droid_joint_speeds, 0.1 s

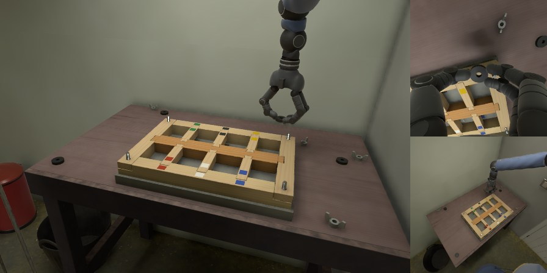R joints 95 55 -123 80 -61 7 -132, 791 -590 124, 1 0 -100, -37 -93 0, 27, tips 0 -26 158, 15 23 160, -15 22 160. Torso joints 914. Base. Camera -141 -558 499, 87 22 -45, 26 -97 3

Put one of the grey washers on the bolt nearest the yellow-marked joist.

[-0.01, 0.23, 0.04, 0.25, 0.01, -0.15, 0.22, 0.92, 0.000, 0.000, 0.000, 0.000, 0.000, 0.000, 0.000, 0.000, 0.000, 0.001, 0.000, 0.000, 0.00]
